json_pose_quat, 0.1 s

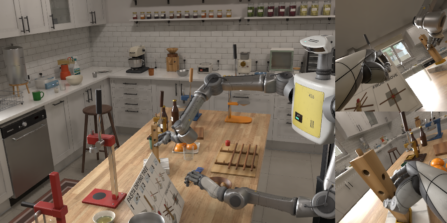R 767 -456 168, 84 -22 -49, -24 -97 3, 30, tips 15 27 134, 26 72 135, 6 73 136, -12 47 60. L 690 0 114, 53 -63 -57, -45 36 -81, 0, tips 27 -89 109, 25 -99 118, 5 -91 120, -14 -84 114. Base. Camera 1094 1339 942, -21 -93 -31, -97 23 -4
{"right": {"position": [0.767, -0.456, 0.168], "rotation": [0.072, 0.858, -0.099, 0.498], "gripper": 0.030, "thumb": [0.015, 0.027, 0.134], "index": [0.026, 0.072, 0.135], "middle": [0.006, 0.073, 0.136], "ring": [-0.012, 0.047, 0.060]}, "left": {"position": [0.690, 0.000, 0.114], "rotation": [0.133, -0.349, 0.815, -0.442], "gripper": 0.000, "thumb": [0.027, -0.089, 0.109], "index": [0.025, -0.099, 0.118], "middle": [0.005, -0.091, 0.120], "ring": [-0.014, -0.084, 0.114]}, "base": [0.000, 0.000, 0.000]}

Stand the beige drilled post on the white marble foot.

{"right": {"position": [0.767, -0.456, 0.160], "rotation": [0.071, 0.859, -0.099, 0.498], "gripper": 0.015, "thumb": [0.016, 0.064, 0.120], "index": [0.023, 0.054, 0.129], "middle": [0.006, 0.052, 0.127], "ring": [-0.011, 0.046, 0.061]}, "left": {"position": [0.689, 0.001, 0.114], "thumb": [0.028, -0.091, 0.107], "index": [0.025, -0.093, 0.117], "ring": [-0.014, -0.084, 0.113]}}
